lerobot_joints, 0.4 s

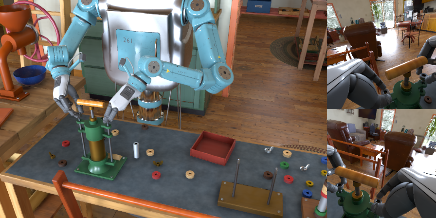R joints 40 21 -32 106 35 -75 52, 538 -63 234, 0 53 -85, 100 1 0, 5, tips 16 32 124, 16 60 125, 6 46 63. L joints 49 28 -47 106 37 -68 66, 537 50 234, 1 -53 -85, -100 -1 0, 5, tips 15 -32 124, 15 -61 126, 6 -44 67. Torso joints 347. Base. Camera 1319 493 788, -82 -26 -51, -30 95 0
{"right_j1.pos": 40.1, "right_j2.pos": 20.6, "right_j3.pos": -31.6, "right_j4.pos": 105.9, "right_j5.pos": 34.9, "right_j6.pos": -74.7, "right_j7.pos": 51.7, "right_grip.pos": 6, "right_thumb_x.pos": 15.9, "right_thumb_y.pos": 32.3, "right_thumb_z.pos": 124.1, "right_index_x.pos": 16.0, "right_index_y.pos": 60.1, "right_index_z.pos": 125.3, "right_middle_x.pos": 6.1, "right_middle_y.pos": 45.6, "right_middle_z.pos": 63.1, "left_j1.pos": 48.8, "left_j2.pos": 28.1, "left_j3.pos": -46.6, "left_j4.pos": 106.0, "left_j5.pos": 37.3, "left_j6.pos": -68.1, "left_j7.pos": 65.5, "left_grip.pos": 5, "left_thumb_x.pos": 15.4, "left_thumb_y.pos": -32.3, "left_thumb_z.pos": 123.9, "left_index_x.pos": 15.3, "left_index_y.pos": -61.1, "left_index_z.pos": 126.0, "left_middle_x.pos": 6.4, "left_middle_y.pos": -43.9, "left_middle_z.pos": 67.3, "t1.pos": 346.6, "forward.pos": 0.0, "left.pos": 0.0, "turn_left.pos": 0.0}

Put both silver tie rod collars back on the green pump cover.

{"right_j1.pos": 39.6, "right_j2.pos": 20.6, "right_j3.pos": -31.7, "right_j4.pos": 105.6, "right_j5.pos": 34.6, "right_j6.pos": -74.0, "right_j7.pos": 51.5, "right_grip.pos": 0, "right_thumb_x.pos": 17.3, "right_thumb_y.pos": 43.3, "right_thumb_z.pos": 121.0, "right_index_x.pos": 16.6, "right_index_y.pos": 50.8, "right_index_z.pos": 122.7, "right_middle_x.pos": 6.1, "right_middle_y.pos": 45.5, "right_middle_z.pos": 63.0, "left_j1.pos": 48.4, "left_j2.pos": 28.1, "left_j3.pos": -46.7, "left_j4.pos": 105.7, "left_j5.pos": 37.0, "left_j6.pos": -67.5, "left_j7.pos": 65.4, "left_grip.pos": 0, "left_thumb_x.pos": 16.2, "left_thumb_y.pos": -36.7, "left_thumb_z.pos": 122.7, "left_index_x.pos": 15.8, "left_index_y.pos": -56.0, "left_index_z.pos": 124.7, "left_middle_x.pos": 6.2, "left_middle_y.pos": -43.9, "left_middle_z.pos": 68.0, "t1.pos": 346.6, "forward.pos": 0.1, "left.pos": 0.0, "turn_left.pos": 0.0}
